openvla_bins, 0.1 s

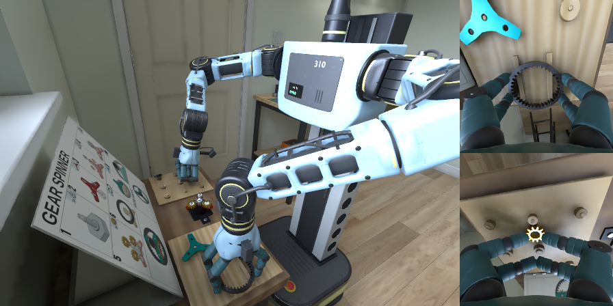R -158 98 758, -24 90 37, 35 44 -83, 15, tips 19 -17 109, 19 15 109, -19 7 104, -19 -7 104. L 10 245 454, -3 89 46, 92 -16 36, 73, tips 19 44 131, 19 -46 131, -19 -45 131, -19 43 131. Base. Camera 449, 3 -89 -46

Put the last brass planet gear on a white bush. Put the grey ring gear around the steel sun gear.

128 123 126 128 128 128 1 128 128 128 128 128 128 128 128 128 128 128 128 128 124 125 128 128 128 133 128 128 128 128 128 128 128 128 128 128 128 128 128 128 128
